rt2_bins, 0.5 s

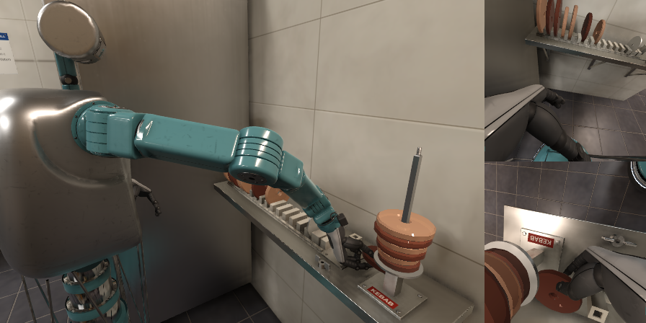R 516 -653 44, 59 -76 -28, -25 16 -96, 0, tips 16 42 123, 15 68 125, 6 44 66. L 228 50 55, -29 -70 -65, -90 -3 44, 96, tips 15 12 123, 21 -106 124, 4 -106 125. Base. Camera -135 -791 509, 70 65 -31, 68 -73 -2

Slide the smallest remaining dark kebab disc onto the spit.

0 123 133 141 154 78 117 254 128 128 128 128 128 128 128 129 126 128 128 128 128 128 128 0 128 128 128 128 128 128 128 128 128 128 128 128
